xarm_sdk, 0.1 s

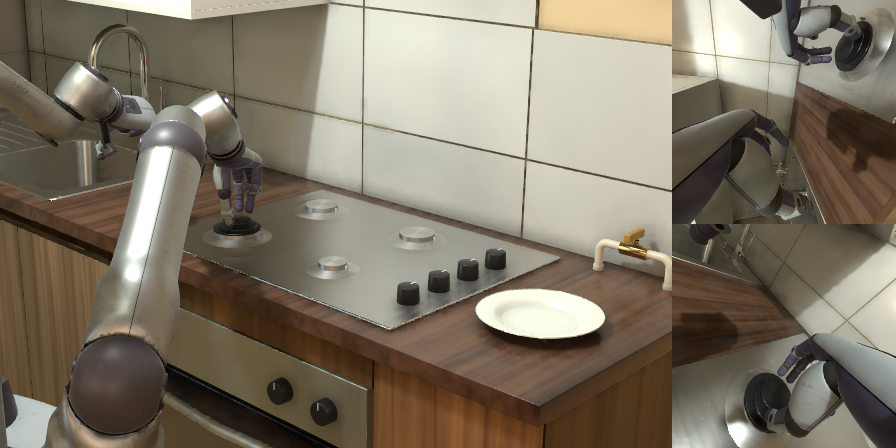R 646 219 48, 10 5 -99, 91 39 11, 49, tips 17 17 136, 25 83 138, 6 82 138, -11 28 71. L 553 411 152, 25 69 -67, -96 24 -11, 42, tips 16 -7 137, 26 -94 138, 6 -36 98, -11 -31 88. Camera -714 -1162 654, 73 61 -31, 65 -76 0
right.set_servo_cartesian([646.1, 219.5, 47.5, 173.5, -0.1, 113.1])
right.set_gripper_position(392)
right.move_thumb(17.3, 17.0, 136.4)
right.move_index(25.4, 83.0, 137.8)
right.move_middle(5.5, 81.5, 137.7)
right.move_ring(-11.0, 27.7, 70.7)
left.set_servo_cartesian([553.5, 411.2, 152.0, -170.7, 46.9, -97.3])
left.set_gripper_position(336)
left.move_thumb(16.2, -6.9, 136.7)
left.move_index(26.4, -94.3, 138.1)
left.move_middle(5.5, -36.0, 97.9)
left.move_ring(-10.9, -30.6, 88.2)

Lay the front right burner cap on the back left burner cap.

right.set_servo_cartesian([646.1, 219.5, 49.3, 173.5, -0.1, 113.1])
right.set_gripper_position(461)
right.move_thumb(17.3, 11.4, 136.4)
right.move_index(25.9, 89.0, 137.8)
right.move_middle(5.5, 89.1, 137.7)
right.move_ring(-11.0, 28.2, 74.6)
left.set_servo_cartesian([553.5, 411.3, 152.0, -170.7, 46.9, -97.3])
left.set_gripper_position(332)
left.move_thumb(16.2, -6.4, 136.7)
left.move_index(26.9, -94.4, 138.1)
left.move_middle(5.5, -36.0, 97.7)
left.move_ring(-10.9, -30.8, 87.6)
